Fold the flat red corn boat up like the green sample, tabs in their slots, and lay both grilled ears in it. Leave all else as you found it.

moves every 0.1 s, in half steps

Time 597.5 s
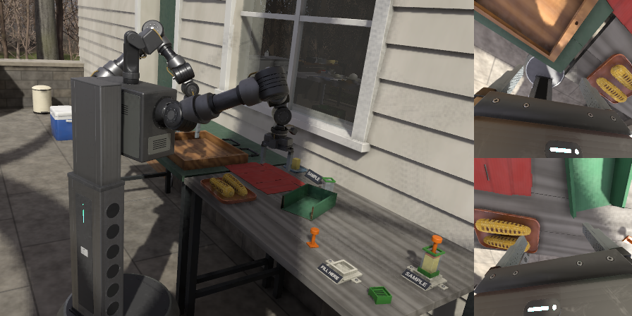C518 R557643661500600500580500440110e539551606 L458639740500600500580500440110e411529759

hold
R500496500 L500498500
R500490500e500490500 L500490500e500490500
R500478500e500478500 L500478500e500478500
R498468501e500468500 L498468501e500466500
R498458501e500460500 L498460501e500460500
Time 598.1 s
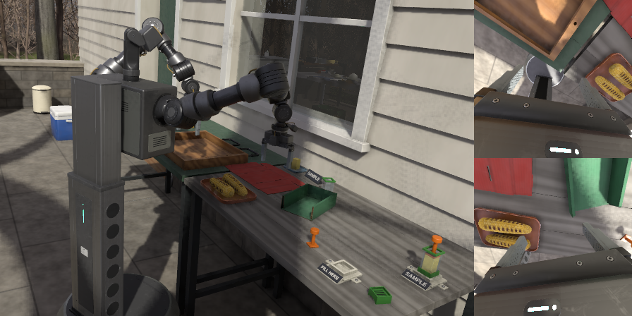C518 R557639661500600500580500440110e539548606 L458635740500600500580500440110e411525759

R498450501e497454499 L498450501e497454499
R500444500e497450499 L500444500e495450498
R500450500e497452499 L500450500e497452499
R500456500e500454500 L500456500e500456500
R500458500e500456500 L500458500e501458502
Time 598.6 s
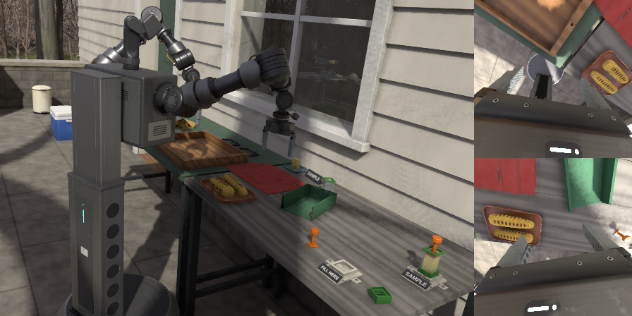C518 R557626661500600500580500440110e539536606 L458623740500600500580500440110e410513759

R500456500e500456500 L500456500e500456500
R500454500e500456500 L500454500e498454501
R500456500e500456500 L497456499e500456500
R498458501e500458500 L497458499e500458500
R498460501e500460500 L498460501e502460499
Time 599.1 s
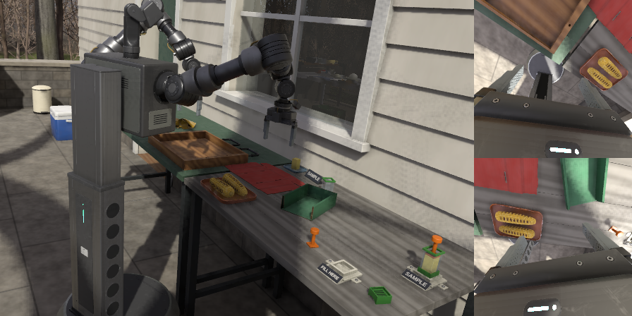C518 R557615661500600500580500440110e539525606 L458612740500600500580500440110e410502759

R500456500e500458500 L501456502e500456500
R500456500e500456500 L500456500e503456501
R500456500e500456500 L500456500e503456501
R497456499e500456500 L500456500e502456499
R500456500e500456500 L500456500e500456500
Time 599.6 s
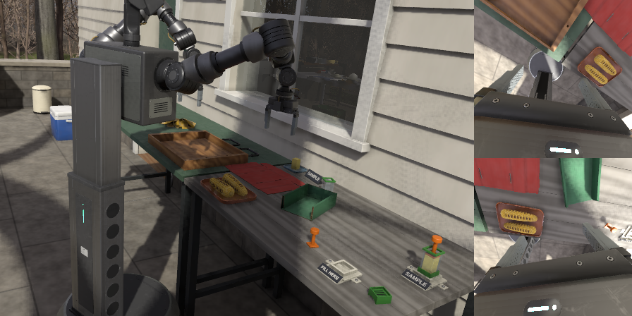C518 R557604661500600500580500440110e539514606 L458601740500600500580500440110e410491759

R500454500e500454500 L500454500e498454501
R500456500e500456500 L498456501e500456500
R500454500e500456500 L498454501e500454500
R498454501e500454500 L498456501e500454500
R498454501e500454500 L500454500e500454500
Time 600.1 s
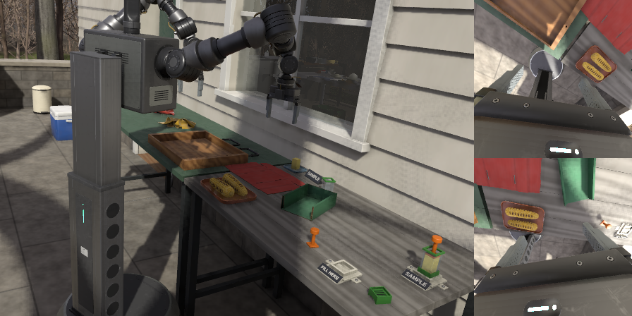C518 R557593661500600500580500440110e539502606 L458589740500600500580500440110e410479759

R500458500e500456500 L500458500e503458501
R500464500e503460501 L500464500e505462502
R500476500e504470500 L500476500e507470502
R500488500 L500488500
R500496500
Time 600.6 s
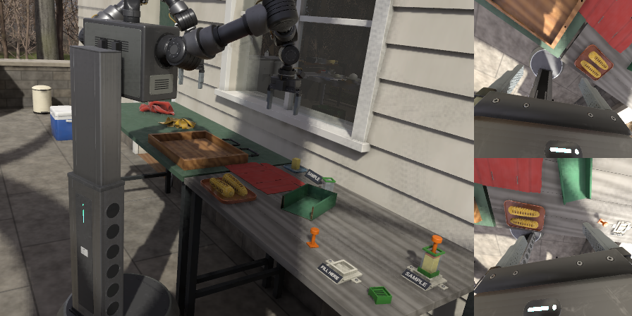C518 R557585661500600500580500440110e539494606 L458581740500600500580500440110e411471759

hold
hold
hold
B500500499
B499500494
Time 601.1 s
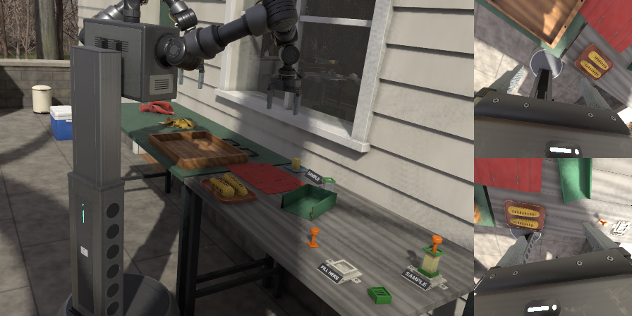C518 R557585661500600500580500440110e539494606 L458581740500600500580500440110e411471759

B496500484
B493500472
R498498494 L500498494 B490500461
R496498491 B488501451
B487501443
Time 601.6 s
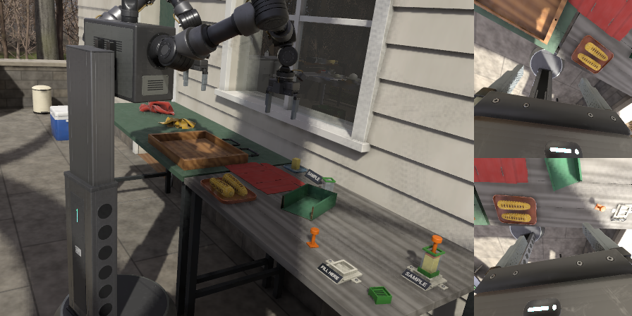C518 R552585637500600500572500430110e529494588 L465582728500600500572500431110e419471754

R499500496 B485501435
B483501429
B482501424
R497498497 L497498499 B481501420
B480502418
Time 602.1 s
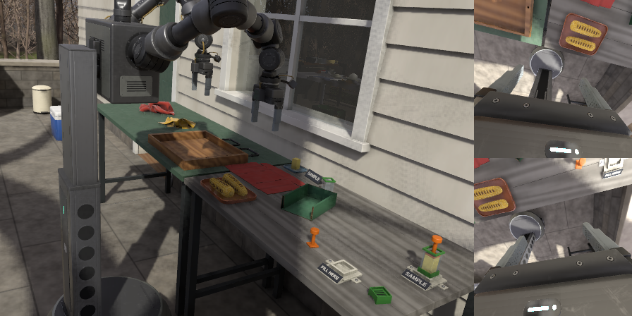C518 R536585595500600500553500415110e499494550 L473582705500600500553500415110e435471739

B480502418
B480502418
B481501422
B482501426
B484501431
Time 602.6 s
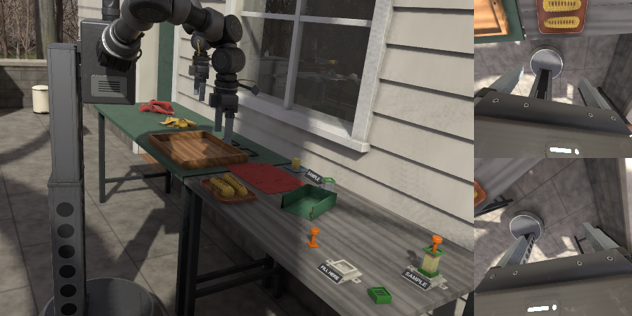C518 R499585548500600500524500403110e455494519 L474581672500600500524500403110e448471718

B485501438
R501498504 B487501445
B489501456
B492501466
R504500505 B494500478
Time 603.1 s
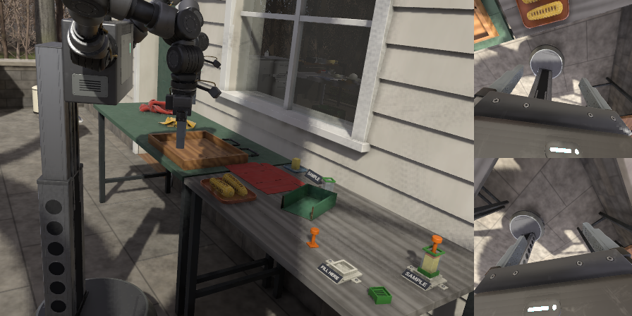C518 R474585528500600500508500400110e423494506 L470581655500600500508500400110e453471703

L502502506 B497500488
R507500506 B503500491
B513500481
R503500501 L504500500 B525500463
R504502494 B536499446
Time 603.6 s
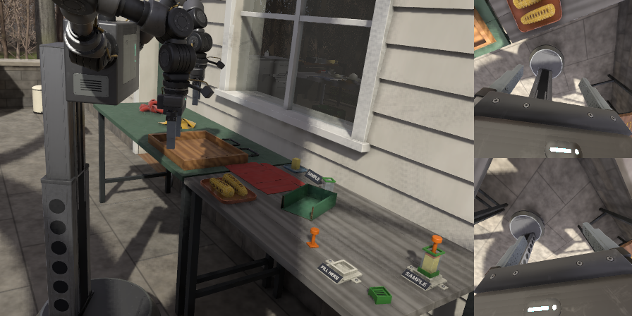C518 R471584522500600500500500400110e418494504 L476581649500600500500500400110e461471698

B543498435
L506502493 B545497430
R500502496 B543497435
R496500500 B536498447
R493496505 B525499462
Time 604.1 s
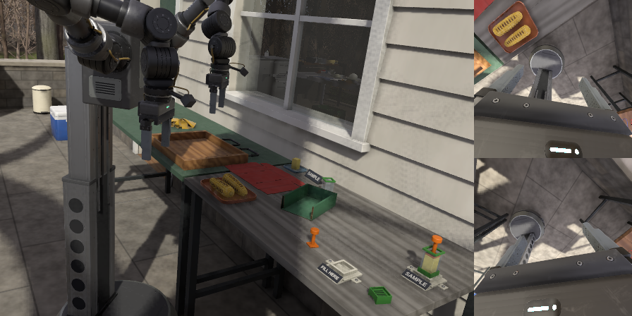C518 R463586501500600500478500402110e405494496 L496582624500600500478500402110e491471677

B513499479
R495494508 B504500494
R497496508 L495496508 B501500500
B501500499
B503500496
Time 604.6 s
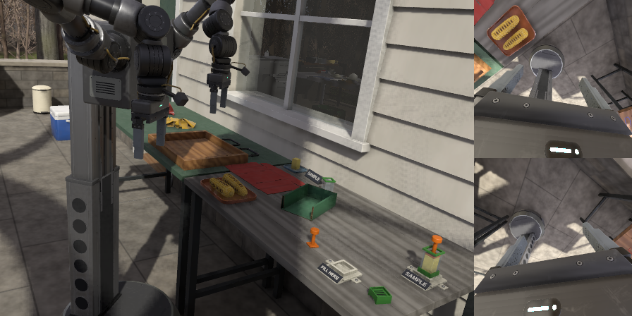C518 R460585501500600500475500403110e403494496 L496581622500600500475500403110e495471672

L503502497 B504500494
B505500493
B506500492
B507500490
B507500488
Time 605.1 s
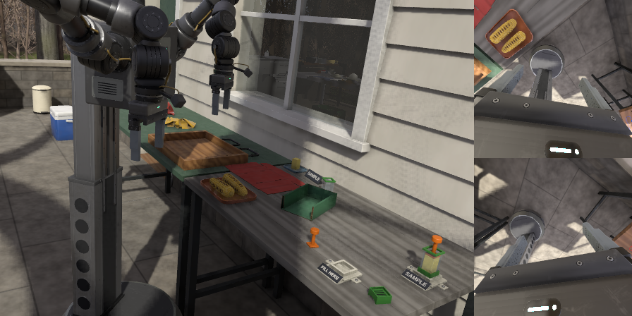C518 R459585498500600500473500404110e402494495 L498581619500600500473500404110e499471669

B508500488
B509500487
B509500486
B510500485
B510500485
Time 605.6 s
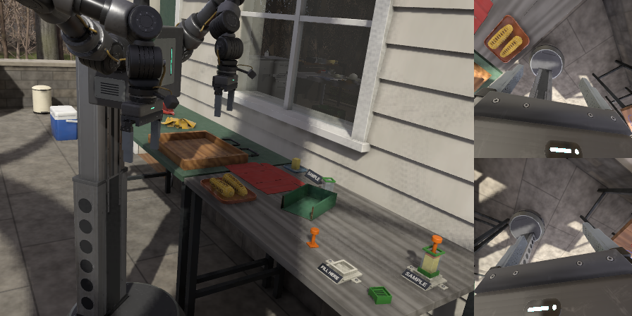C518 R457585494500600500468500405110e399494494 L501581613500600500468500405110e504471663

B511500484
B511500483
B511500484
B511499483
B511499483
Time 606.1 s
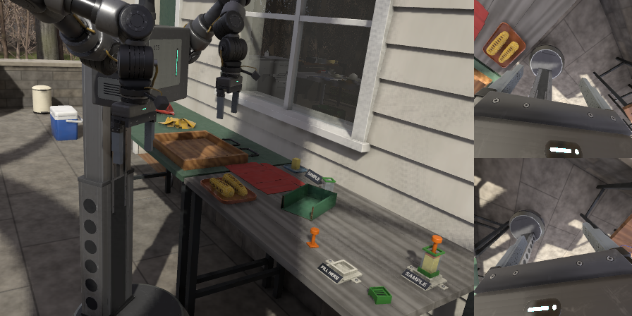C518 R453585490500600500463500407110e395494493 L504581606500600500463500407110e510471656

B512499484
B511500485
B511500485
B510500484
B510500485
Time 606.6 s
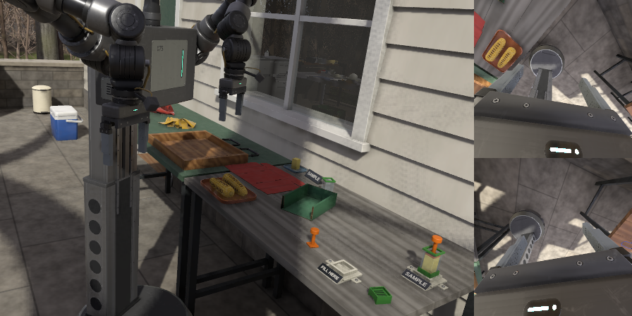C518 R449585485500600500457500410110e392494492 L508581598500600500457500410110e516471648

B510500485
B509500487
B508500487
B508500489
B507500490
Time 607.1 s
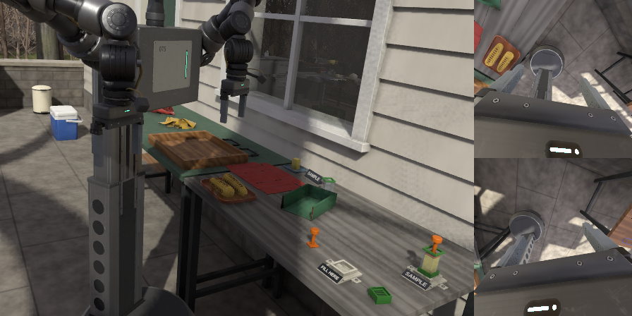C518 R445585482500600500453500412110e389494492 L509581592500600500453500412110e520471641

B506500491
B505500492
B505500493
B504500495
B502500496
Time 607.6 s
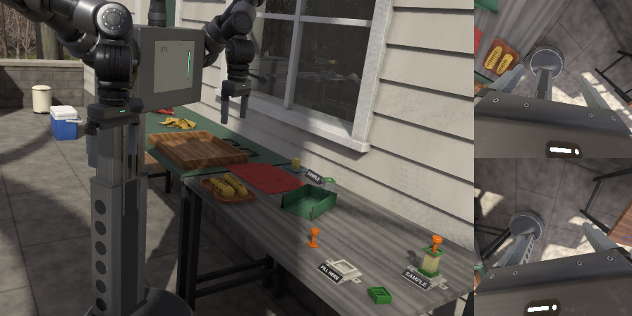C518 R444585480500600500451500413110e387494491 L510581588500600500451500413110e523471637

B501500498
hold
hold
hold
hold
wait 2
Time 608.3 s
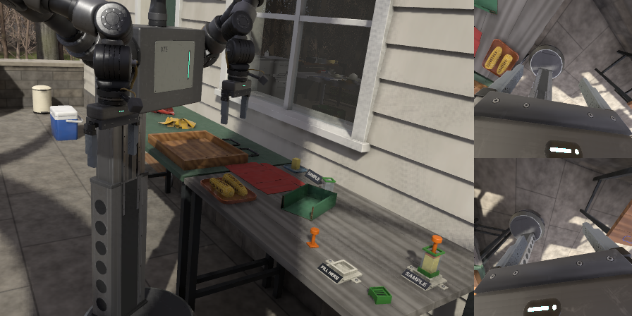C518 R443585480500600500450500413110e387494491 L510581588500600500450500413110e523471637

hold
hold
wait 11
B498500500
B489500500
B476500500
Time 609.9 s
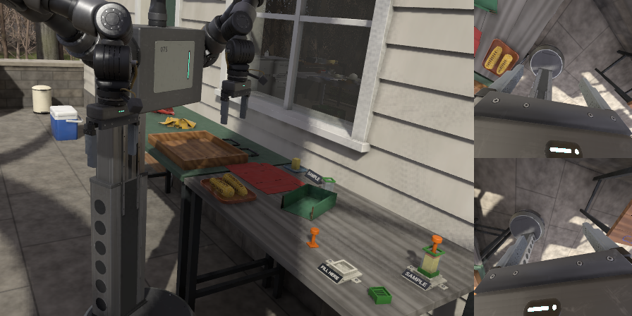C518 R443585481500600500450500413110e385494492 L510582588500600500450500413110e522471638

B466500500
B467500500
B478500500
B493500497
B500500488
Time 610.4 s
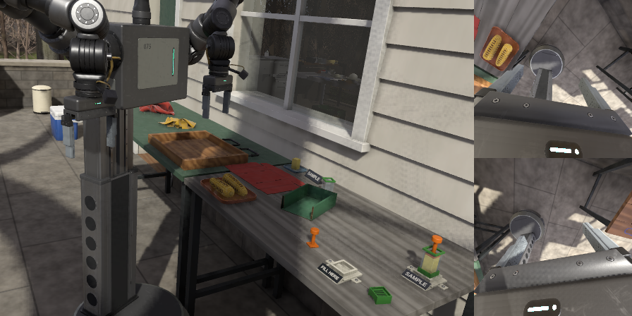C518 R428584489501600499450500413110e374494498 L495580597501600499450500413110e511471644

B502500474
R508504493 B501500461
R486498503 L487496501 B500500449
B499500439
R485496506 B499500430
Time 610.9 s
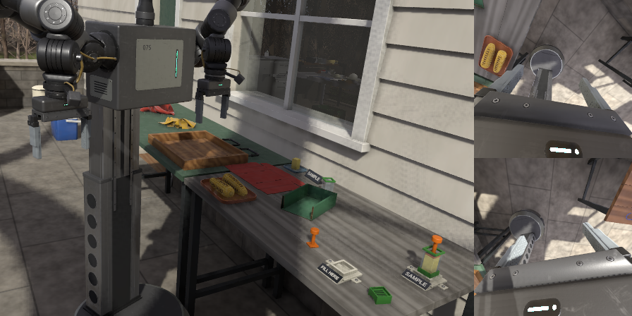C518 R408585486500600500438500422110e353494506 L490581583500600500438500421110e510471629

B500500425
B501500423
R507502497 B501500420
L500500500 B500500421
B500500424
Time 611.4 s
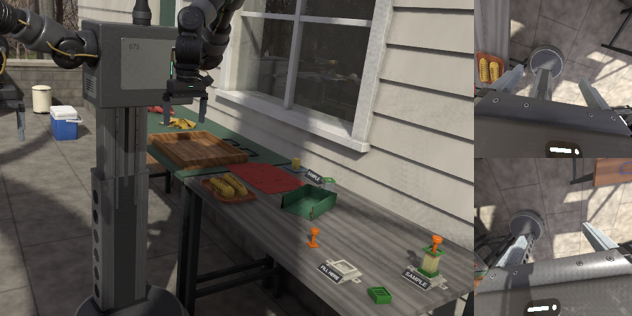C518 R364585494500600500419500442110e317494529 L471582564500600500419500442110e502471603

B500500431
R501498504 B500500437
R508498499 B499500446
B500500458
R506498498 L506500500 B500500470
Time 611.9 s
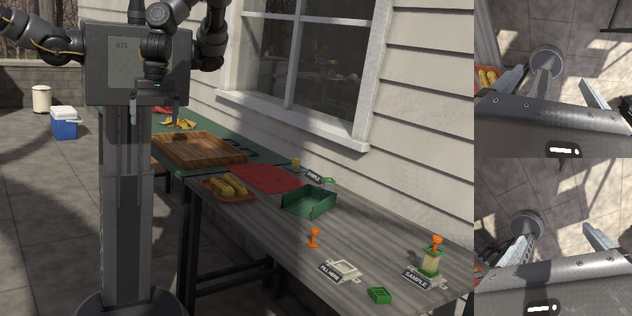C518 R333585510500600500408500461110e294494553 L451581555500600500408500461110e491471586

B500500483
R504500499 L503500501 B500500495
B502500505
B504500511
B506500517
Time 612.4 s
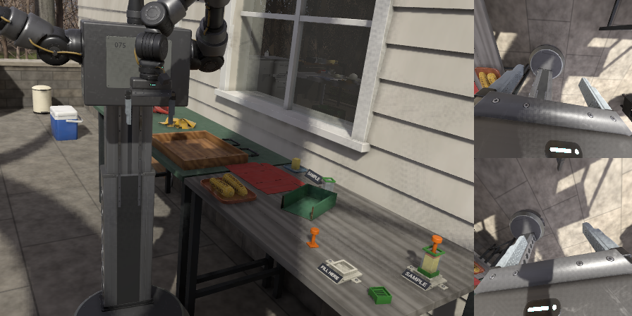C518 R330585511500600500407500463110e294494554 L449581554500600500407500463110e491471584

B508500522
L502500499 B511500528
B513500533
R502500499 B515500539
B517501544
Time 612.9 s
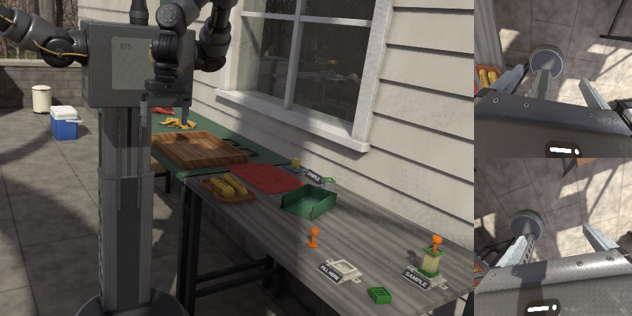C518 R348585497500600500412500453110e306494536 L462581553500600500412500453110e499471587

B519501549
L504500500 B521501554
R504498500 B523501557
B524501562
B526502566
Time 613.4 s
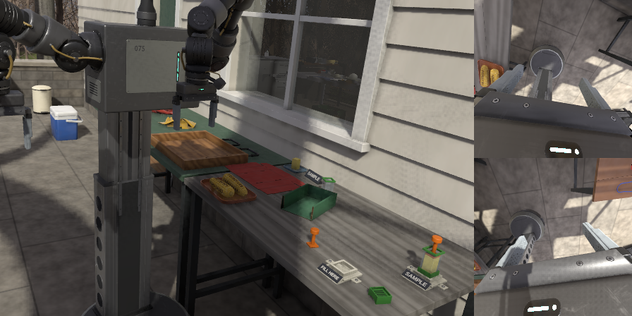C518 R384585476500600500423500436110e335493507 L485581554500600500423500436110e514471595

R503500501 L503500501 B527502570
B529502573
B530502576
B531502580
B531503581
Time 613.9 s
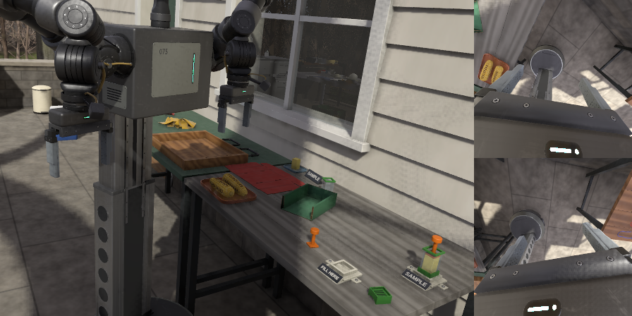C518 R438585461500600500443500418110e382493477 L514581562500600500443500418110e531471610

R501498502 B533503585
B534503586
B534503585
B535503588
B535503588
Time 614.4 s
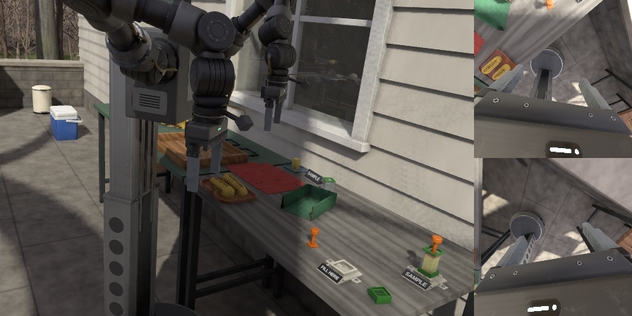C518 R503585461500600500471500404110e445493460 L544581582500600500471500404110e545471632

B535503589
L500500504 B534503589
B535503589
B534503588
B533503585
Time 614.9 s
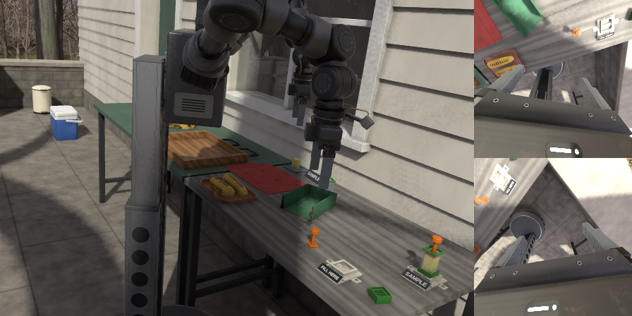C518 R567585483500600500503500400110e512493463 L566581610500600500503500400110e551471659

B533503585
B533503582
B532503580
B530503578
B529503574
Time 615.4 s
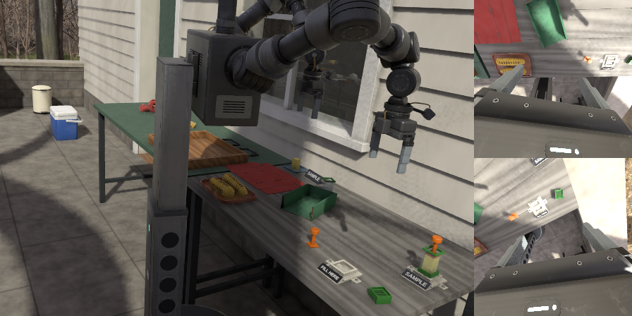C518 R617585522500600500533500406110e571493486 L578581643500600500533500406110e549471684

B528503571
R496498500 B527503567
B525502563
B523502558
B522502555
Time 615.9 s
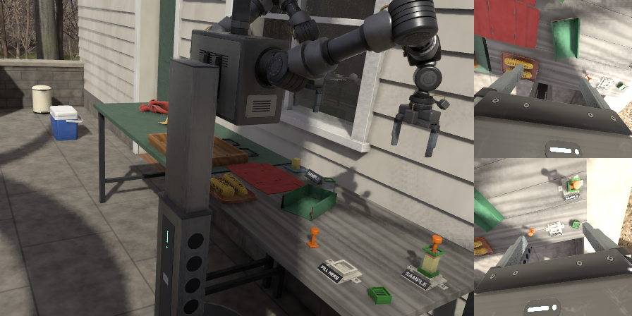C518 R647585562500600500555500417110e611493516 L580581670500600500555500417110e542471703

B520502552
B518502546
R497498499 B516502541
L499500498 B514502535
R497500497 B512502530
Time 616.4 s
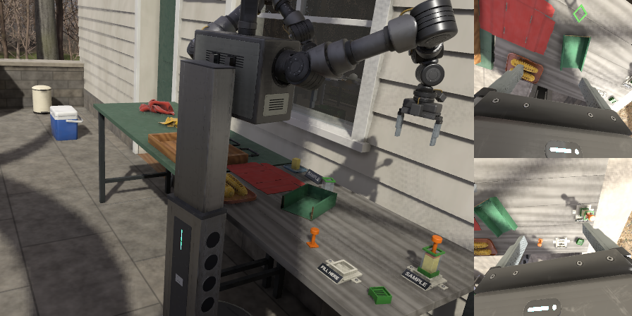C518 R661585593500600500568500427110e634493542 L578581689500600500568500427110e535471715

B510501525
R499500496 L499498496 B507501519
B505501514
R499498496 B503501510
hold
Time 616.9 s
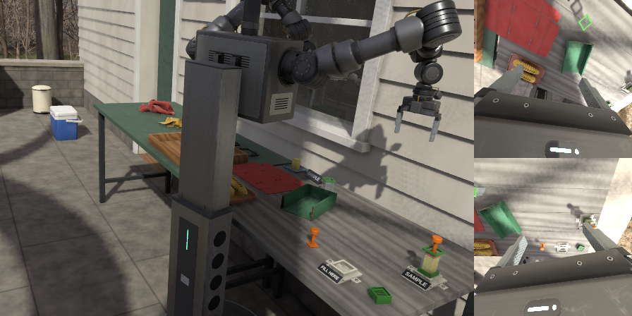C518 R666585605500600500573500431110e641494553 L576581696500600500573500431110e532471719

hold
hold
hold
hold
hold
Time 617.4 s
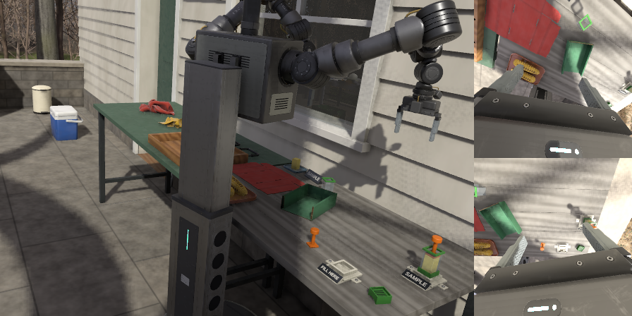C518 R666585605500600500573500432110e642494553 L576581695500600500573500432110e532471719

hold
L500500500
hold
hold
B500500500
hold
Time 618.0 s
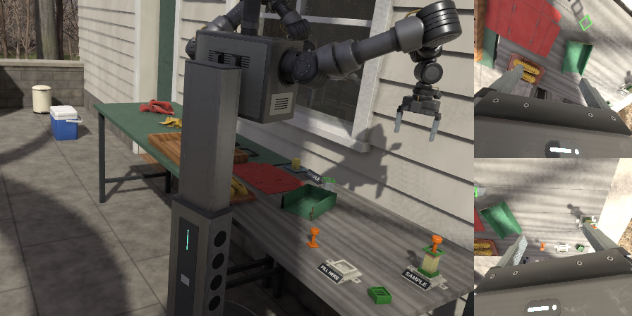C518 R666585606500600500573500432110e642494553 L576581696500600500573500432110e532471719

L503500501499494498500
L509502501497486499500
L516504503495478498500
L521506505492470497500
L526508507490460497500
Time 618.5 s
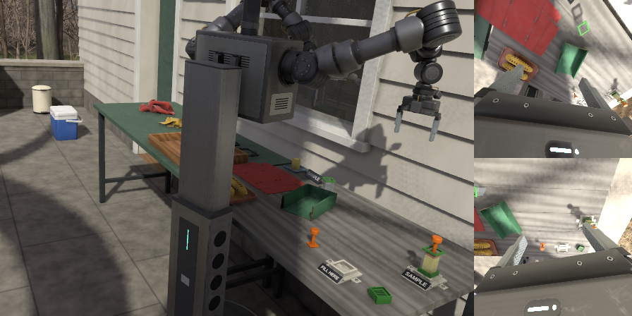C518 R666585606500600500573500432110e642494553 L580582696502600496584496446110e532473722

L530510510489452498500
L535514513489442498500
L538516516486434497500
L541520519485428499500
L544524526481420501500
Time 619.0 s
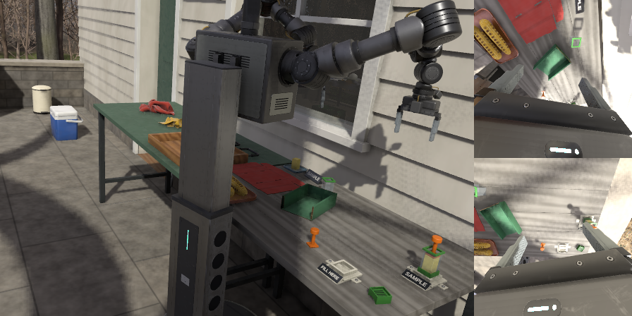C518 R666585606500600500573500432110e642494553 L589586700508599487600492499110e534482732

L544530531480412503500
L543534539477406507500
L539540545476402509500
L534548551475398514500
L529554555476394516500
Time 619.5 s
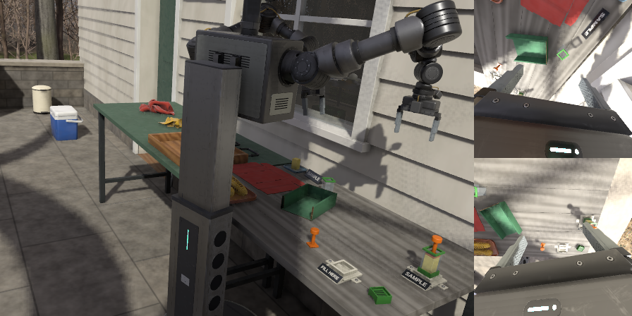C518 R666585606500600500573500432110e642494553 L599596711515596477567508574110e535499746

L525560559475392518500e494578545
L517568566474390523500e490580542
L507576570473388525500e486586542
L499582571474390527500e483588539
L489588573476390528500e480584533
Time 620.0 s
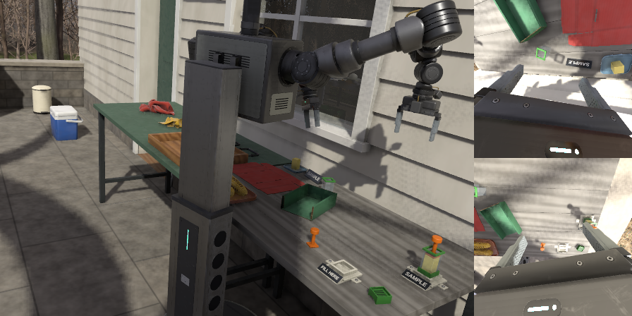C518 R666585606500600500573500432110e642494553 L602613726519594472483531594110e532521756

L479590570477394530500e477582530
L470592567480396531500e476582526
L462594564480398531500e472580523
L456592559482404530500e470572518
L448590556483410530500e470566516
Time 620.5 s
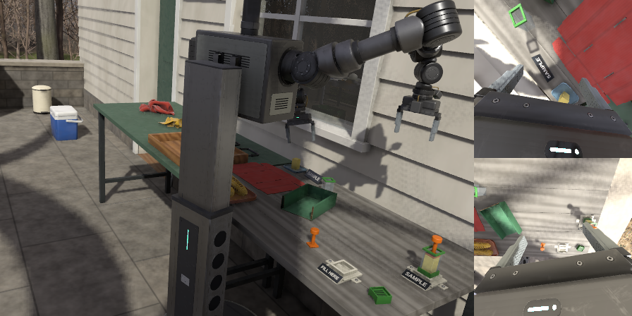C518 R666585606500600500573500432110e642494553 L595636742519594472411529537110e526541763

L446586548487416528500
L445578542489424528500
L446570538491432527500
L450560532491442522500e480542503
L454554526494450519500e482534503
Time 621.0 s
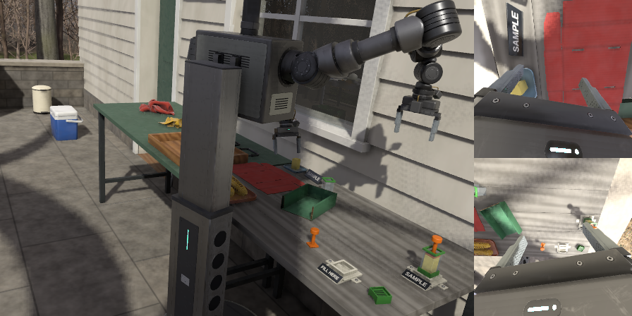C518 R666585606500600500573500432110e642494553 L580657754513595473405504468110e519556765

L459546522496458517500e481528501
L467534515498468511500
L476522511499478509500
L485514506500488506500
L494504502499494503500
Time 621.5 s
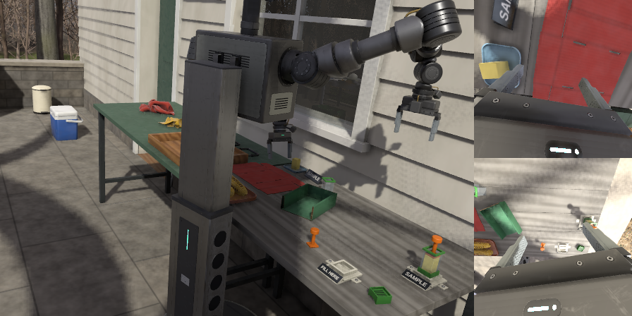C518 R665585606500600500573500432110e642494553 L574664757511596475415496448110e516561765

L500500500
hold
hold
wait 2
R500504500502500499500
R503512501504498500500
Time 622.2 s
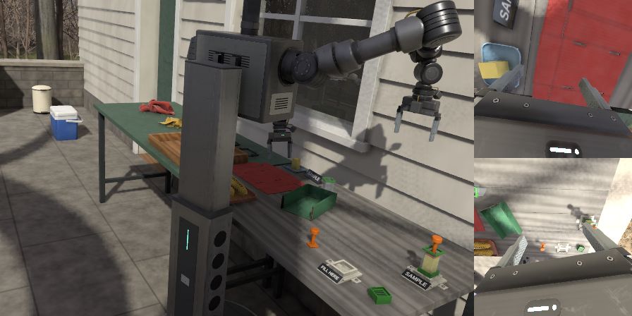C518 R666586606500600501573500432110e642494553 L574664757511596474415496448110e516561765

R505522502508496499500
R505532502512496498500
R504542505515496499500e503544469
R505552509519494499500e503552469
R505560513520492497500
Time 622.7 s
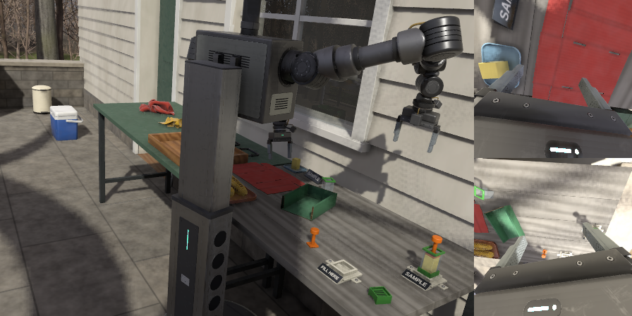C518 R667596607501599513576508436110e643503547 L574664757511596474415496448110e516561765

R501568521524492495500
R497574527526494495500
R494582536528494494500e500600466
R489588545529494493500e497608469
R483588556529494493500e495618476
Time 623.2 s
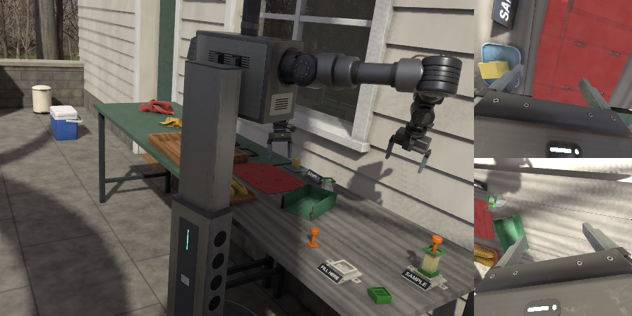C518 R666616616504593536580518443110e643527537 L574664757511596474415496448110e516561765

R473588570531494491500e490632485
R465592582530496489500e489636498
R456586592528496489500e484636508
R445582604529498491500e481640522
R435572612526498490500e474640533
